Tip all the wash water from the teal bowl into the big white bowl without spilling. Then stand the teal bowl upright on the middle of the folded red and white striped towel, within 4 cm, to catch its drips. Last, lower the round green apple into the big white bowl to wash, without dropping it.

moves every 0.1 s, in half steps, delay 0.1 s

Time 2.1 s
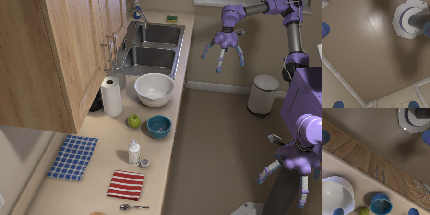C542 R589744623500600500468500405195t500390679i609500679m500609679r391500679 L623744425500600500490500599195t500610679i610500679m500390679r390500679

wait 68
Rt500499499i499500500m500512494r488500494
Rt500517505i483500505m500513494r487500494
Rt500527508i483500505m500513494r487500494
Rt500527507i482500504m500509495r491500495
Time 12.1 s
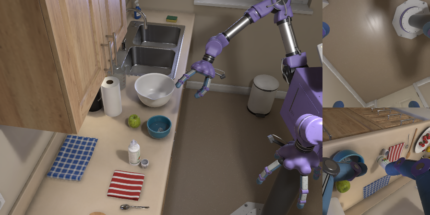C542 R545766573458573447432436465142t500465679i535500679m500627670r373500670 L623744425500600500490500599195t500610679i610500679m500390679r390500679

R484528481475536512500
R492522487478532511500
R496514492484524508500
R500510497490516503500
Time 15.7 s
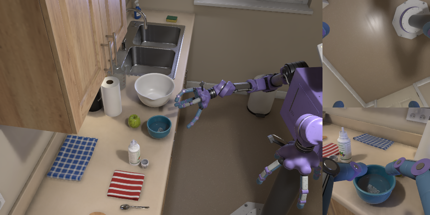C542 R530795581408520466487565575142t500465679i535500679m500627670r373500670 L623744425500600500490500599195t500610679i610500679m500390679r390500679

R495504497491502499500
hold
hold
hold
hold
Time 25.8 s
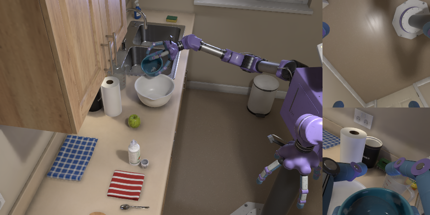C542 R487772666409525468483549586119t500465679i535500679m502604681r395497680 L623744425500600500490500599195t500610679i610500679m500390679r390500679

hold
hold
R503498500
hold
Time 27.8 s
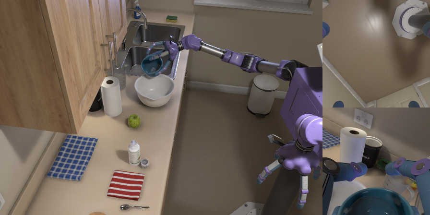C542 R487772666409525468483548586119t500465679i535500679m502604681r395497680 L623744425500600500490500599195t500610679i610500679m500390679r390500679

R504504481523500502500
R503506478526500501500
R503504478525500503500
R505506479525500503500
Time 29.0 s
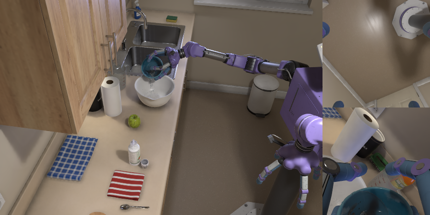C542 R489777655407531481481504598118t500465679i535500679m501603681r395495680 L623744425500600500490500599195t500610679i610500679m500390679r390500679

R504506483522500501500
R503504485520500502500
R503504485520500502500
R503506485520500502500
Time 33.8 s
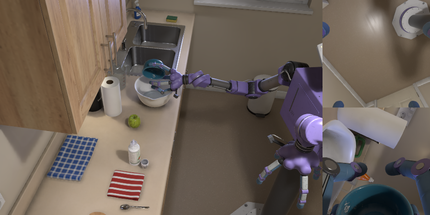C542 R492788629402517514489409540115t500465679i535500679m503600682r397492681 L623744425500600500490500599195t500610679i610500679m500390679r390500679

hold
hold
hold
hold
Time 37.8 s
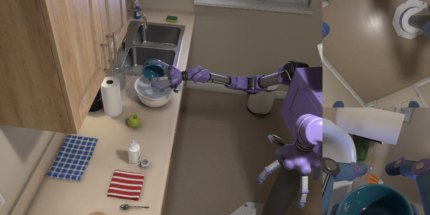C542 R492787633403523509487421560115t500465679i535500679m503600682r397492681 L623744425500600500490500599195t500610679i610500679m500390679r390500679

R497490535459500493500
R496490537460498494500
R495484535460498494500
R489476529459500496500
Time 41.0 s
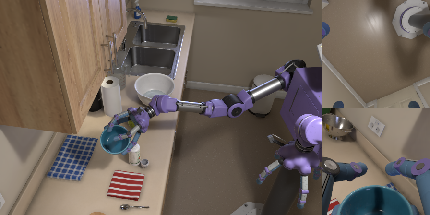C542 R451766493421524444455539580117t500465679i535500679m503602681r397494681 L623744425500600500490500599195t500610679i610500679m500390679r390500679

R529590427473490483500
R533590443474492482500
R531578456477494484500
R525558471482496487500
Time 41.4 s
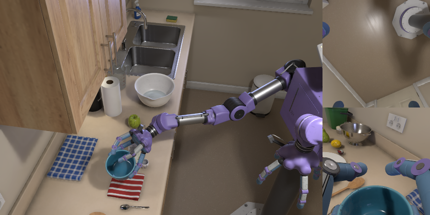C542 R457785476427521435457560568117t500465679i535500679m503602681r397495681 L623744425500600500490500599195t500610679i610500679m500390679r390500679

R516536484489498492500
R507516493
R502504497498500499500
hold
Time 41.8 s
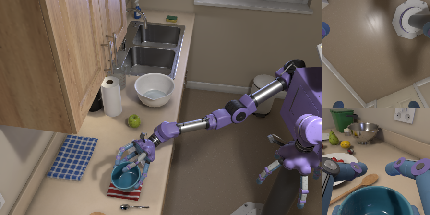C542 R461794471430520432460568561118t500465679i535500679m503603681r396496681 L623744425500600500490500599195t500610679i610500679m500390679r390500679

hold
hold
hold
hold
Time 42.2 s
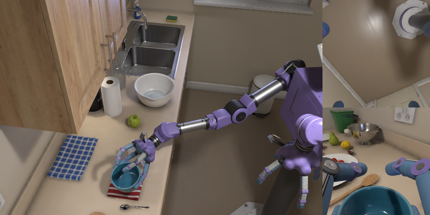C542 R461794471430519432460569561118t500465679i535500679m503603681r396496681 L623744425500600500490500599195t500610679i610500679m500390679r390500679

hold
R500498500498500499500
hold
hold
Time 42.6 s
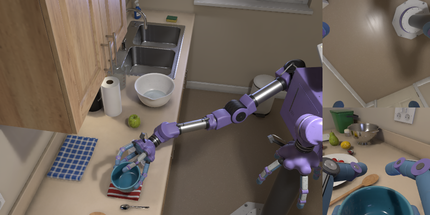C542 R461794471430519432460569560118t500465679i535500679m503603681r396496681 L623744425500600500490500599195t500610679i610500679m500390679r390500679

hold
hold
hold
hold
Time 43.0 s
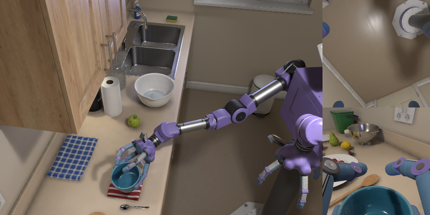C542 R461794471430519431460570560118t500465679i535500679m503603681r396496681 L623744425500600500490500599195t500610679i610500679m500390679r390500679

hold
R500506500
R500516500
R500530500
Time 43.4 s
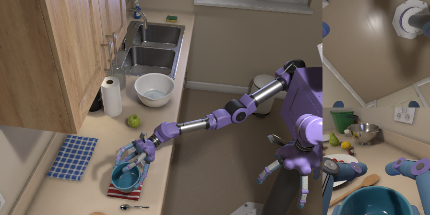C542 R461794471430519431460569560118t500465679i535500679m503603681r396496681 L623744425500600500490500599195t500610679i610500679m500390679r390500679

R500538500
R500538500
R500532500
R502528501
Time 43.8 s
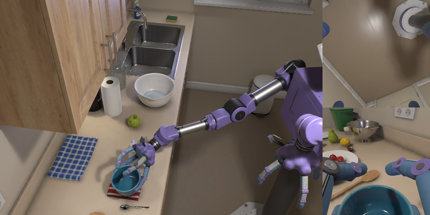C542 R461801471430519431460570560117t500465679i535500679m504602681r397495681 L623744425500600500490500599195t500610679i610500679m500390679r390500679

R502522501
hold
hold
hold
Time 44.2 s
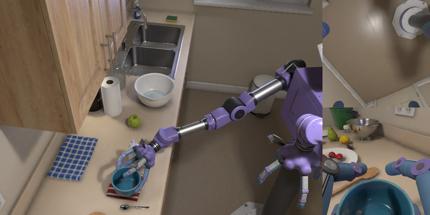C542 R461804472430519432460569560115t500465679i535500679m506600682r399494682 L623744425500600500490500599195t500610679i610500679m500390679r390500679

hold
Rt500485500i508500499m500509498r490500497
Rm500517494r483500494
Ri509500500m500517494r483500494
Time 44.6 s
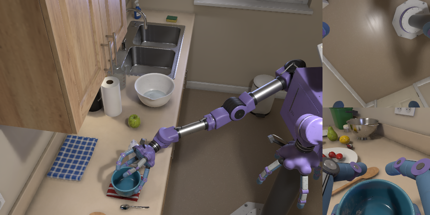C542 R461804471430519432460569560120t500462679i536500679m506601682r398494681 L623744425500600500490500599195t500610679i610500679m500390679r390500679

R500504500i510500501m498517493r483502493
Rm496514493r487504493
Rr492505495
Rm497506495r494504495
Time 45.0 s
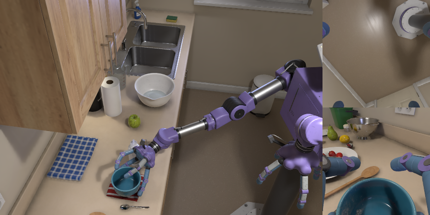C542 R461805471430519431460569560153t500450679i548500679m504623674r376496673 L623744425500600500490500599195t500610679i610500679m500390679r390500679

Rm498506495r494502495
hold
Rm499504497
Rr498501499
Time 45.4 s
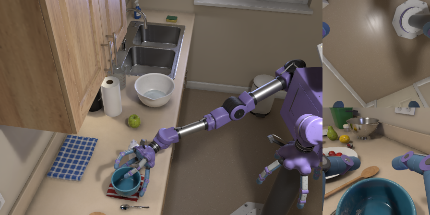C542 R461805471430519432460569560160t500450679i549500679m501630668r369499667 L623744425500600500490500599195t500610679i610500679m500390679r390500679

hold
Rt500501500
Rt500501499
hold
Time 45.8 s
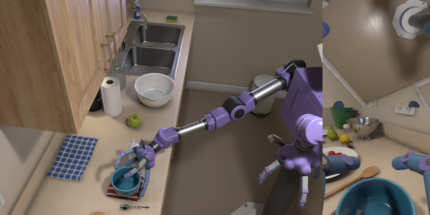C542 R461805471430519432460569560162t500451679i549500679m500632666r367500666 L623744425500600500490500599195t500610679i610500679m500390679r390500679

R501496498t500501499
R503486500500498500500
R504474501
R505462503
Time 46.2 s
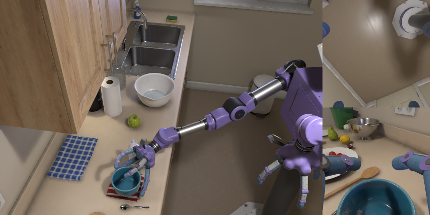C542 R461804471430519431460570560161t500452678i549500679m500632666r367500666 L623744425500600500490500599195t500610679i610500679m500390679r390500679

R508452506
R510446510
R509446511
R506458509
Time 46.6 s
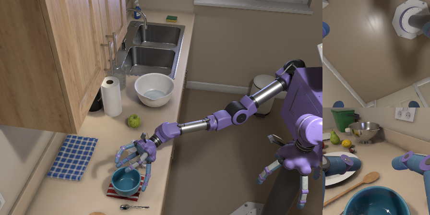C542 R463794473430519431460569560160t500452678i549500679m500632666r367500666 L623744425500600500490500599195t500610679i610500679m500390679r390500679

R504474505
R502488501
hold
hold
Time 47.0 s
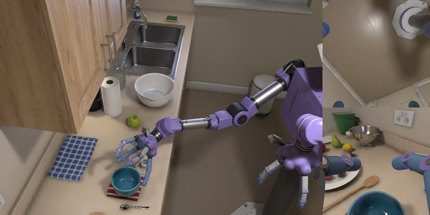C542 R464788474430519431460569560160t500452678i549500679m500632666r367500666 L623744425500600500490500599195t500610679i610500679m500390679r390500679

R500500500500502500500
hold
hold
hold
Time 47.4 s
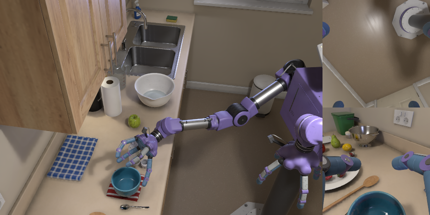C542 R464788474430519432461569560160t500452678i549500679m500632666r367500666 L623744425500600500490500599195t500610679i610500679m500390679r390500679

hold
hold
hold
hold
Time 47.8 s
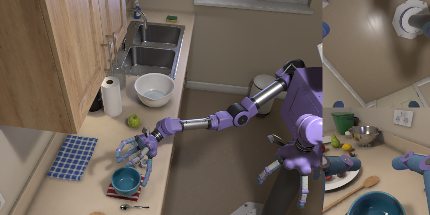C542 R464788474430519432461569560160t500452678i549500679m500632666r367500666 L623744425500600500490500599195t500610679i610500679m500390679r390500679

hold
hold
hold
hold
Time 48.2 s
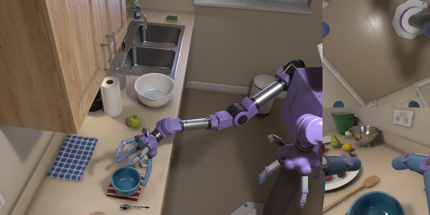C542 R464788474430519432461569560160t500452678i549500679m500632666r367500666 L623744425500600500490500599195t500610679i610500679m500390679r390500679

hold
hold
hold
hold
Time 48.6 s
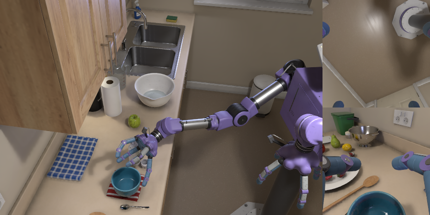C542 R464788474430519432461569560160t500452678i549500679m500632666r367500666 L623744425500600500490500599195t500610679i610500679m500390679r390500679

hold
hold
hold
hold
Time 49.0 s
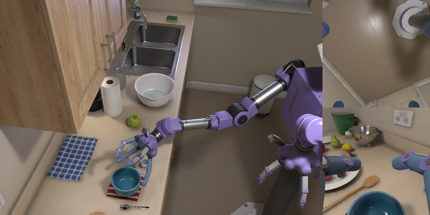C542 R464788474430519432461569560160t500452678i549500679m500632666r367500666 L623744425500600500490500599195t500610679i610500679m500390679r390500679

hold
hold
hold
hold
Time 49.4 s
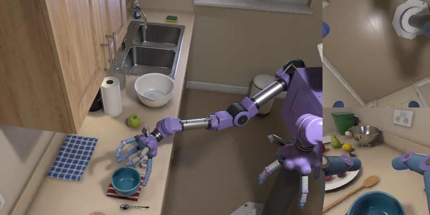C542 R464788474430519432461569560160t500452678i549500679m500632666r367500666 L623744425500600500490500599195t500610679i610500679m500390679r390500679

hold
hold
hold
hold
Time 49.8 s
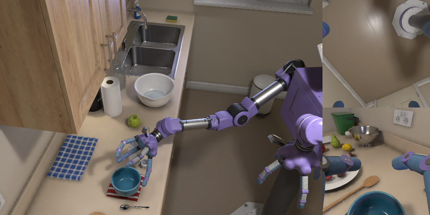C542 R464788474430519432461569560160t500452678i549500679m500632666r367500666 L623744425500600500490500599195t500610679i610500679m500390679r390500679

hold
hold
hold
hold
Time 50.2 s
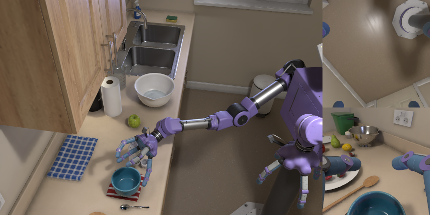C542 R464788474430519432461569560160t500452678i549500679m500632666r367500666 L623744425500600500490500599195t500610679i610500679m500390679r390500679

hold
hold
hold
hold
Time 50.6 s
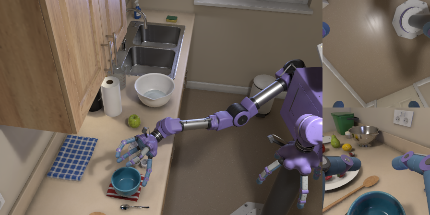C542 R464788474430519432461569560160t500452678i549500679m500632666r367500666 L623744425500600500490500599195t500610679i610500679m500390679r390500679

hold
hold
hold
hold
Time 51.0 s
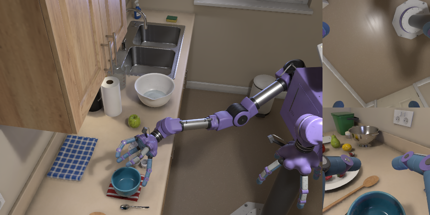C542 R464788474430519432461569560160t500452678i549500679m500632666r367500666 L623744425500600500490500599195t500610679i610500679m500390679r390500679

hold
R499486504504498501500t500491501i510500500m500489507r512500507
R499470512509494501500t500487501i512500500m500465513r535500513
R498448528517492500500m500467511r533500511
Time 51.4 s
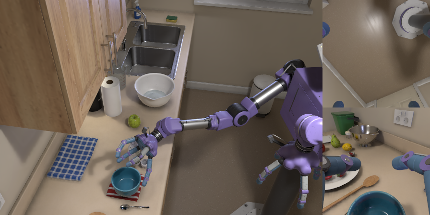C542 R464787474430520431460569561161t500450678i551500679m500630668r369500668 L623744425500600500490500599195t500610679i610500679m500390679r390500679

R496432544526492498500t500484501m500476506r524500506
R494420564533490499500t500485500m500485501r515500501
R492422580538490498500m500487500r513500500
R493432590542490500500t500497499m500488500r512500500
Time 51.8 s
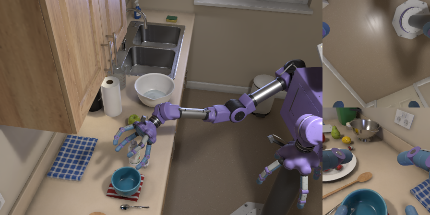C542 R463774483434532432456557569145t500430680i561500679m500595679r404500679 L623744425500600500490500599195t500610679i610500679m500390679r390500679

R495444594542490503500t500503500m500488500r512500500
R496460600542488503500t500508500m500487500r512500500
R497476605542488500500t500510500m500488500r512500500
R502494609543490498500t500504500m500488500r512500500
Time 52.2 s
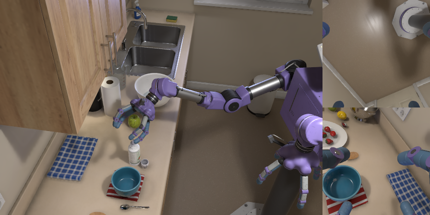C542 R462762504438551440449533580130t500430679i561500679m500580679r420500679 L623744425500600500490500599195t500610679i610500679m500390679r390500679

R505508608542490496500t500505500m500488500r512500500
R506524609541492494500m500489500r512500500
R509534609539492493500t500506499i493500499m500496500r504500500
R513546607536494491500t500501500i500500499m500496500r504500500
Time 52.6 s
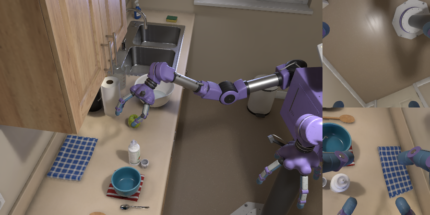C542 R463764528443569454444508582108t500437679i561500679m500565679r434500679 L623744425500600500490500599195t500610679i610500679m500390679r390500679

R514550602534494490500i501500500
R517560598532496489500
R518564593530496489500
R517570590529496491500
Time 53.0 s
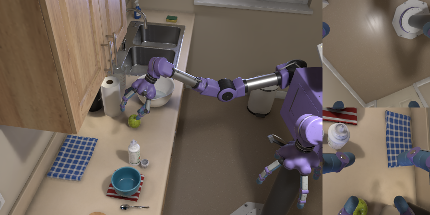C542 R467775552450582471440491579103t500439679i560500679m500562679r438500679 L623744425500600500490500599195t500610679i610500679m500390679r390500679

R517576588526498491500
R516580585525498493500
R514582581523498494500
R514578571522500496500
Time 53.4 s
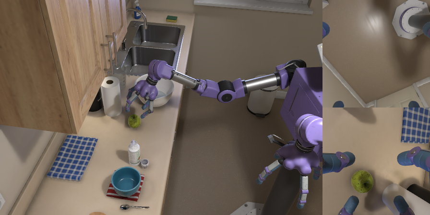C542 R470791571456589487437480575103t500439679i561500679m500562679r438500679 L623744425500600500490500599195t500610679i610500679m500390679r390500679

R512568560518500498500
R507548542513500499500
R505532528508500499500
R502514511
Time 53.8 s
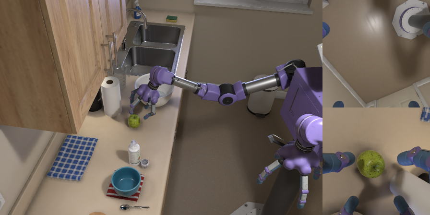C542 R473806585457590498436471571103t500439679i561500679m500562679r438500679 L623744425500600500490500599195t500610679i610500679m500390679r390500679

hold
hold
R500500500
hold
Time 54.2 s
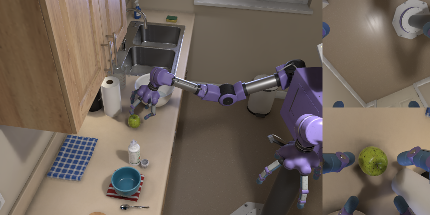C542 R473808587458591500436470571103t500439679i561500679m500562679r438500679 L623744425500600500490500599195t500610679i610500679m500390679r390500679

hold
hold
hold
hold
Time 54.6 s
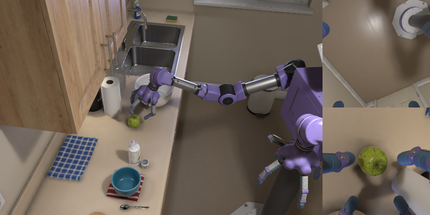C542 R473808587458591500436470571103t500439679i561500679m500562679r438500679 L623744425500600500490500599195t500610679i610500679m500390679r390500679

hold
hold
hold
hold
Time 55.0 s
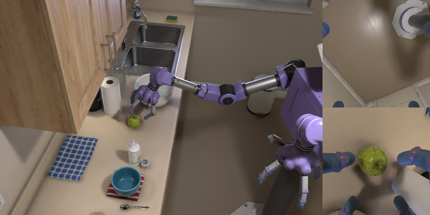C542 R473808587458591500436470571103t500439679i561500679m500562679r438500679 L623744425500600500490500599195t500610679i610500679m500390679r390500679

R497508498
R494520498
R488536499
R483548500
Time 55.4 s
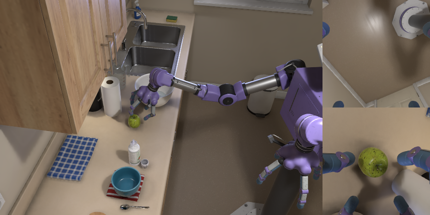C542 R472811586458591500436470571103t500439679i561500679m500562679r438500679 L623744425500600500490500599195t500610679i610500679m500390679r390500679

R481552499
R481550499
R481544499
R483540500
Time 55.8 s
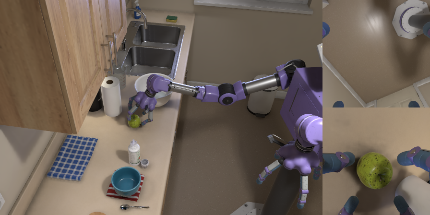C542 R469821586458591500436471571103t500439679i561500679m500562679r438500679 L623744425500600500490500599195t500610679i610500679m500390679r390500679

R484534501
R487528501
R490520500
R494512501
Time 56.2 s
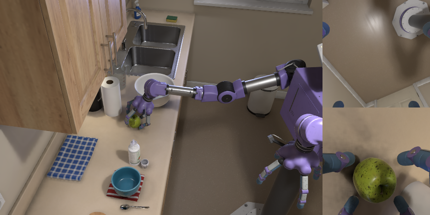C542 R465828586458591500436471571103t500439679i561500679m500562679r438500679 L623744425500600500490500599195t500610679i610500679m500390679r390500679

R497504500
R500504500
hold
hold
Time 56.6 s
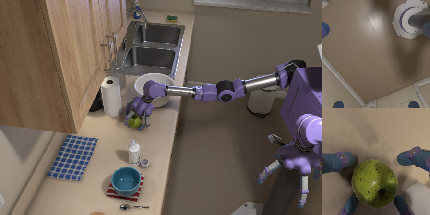C542 R464830586458591500436470571103t500439679i561500679m500562679r438500679 L623744425500600500490500599195t500610679i610500679m500390679r390500679

hold
Rt500502500i498500500m500498500r502500500
Rt500512500i488500500m500488500r512500500
Rt500512500
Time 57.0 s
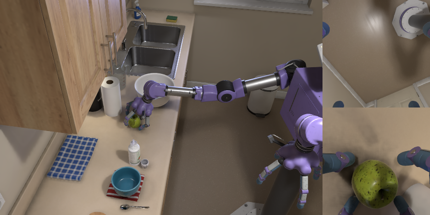C542 R464830586458591500436470571101t500440679i560500679m500561679r439500679 L623744425500600500490500599195t500610679i610500679m500390679r390500679

Rt500512500i488500500m500488500r512500500
Rt500512500i488500500m500488500r512500500
Rt500512500i488500500m500488500r512500500
Rt500499500i488500500m500488500r499499500
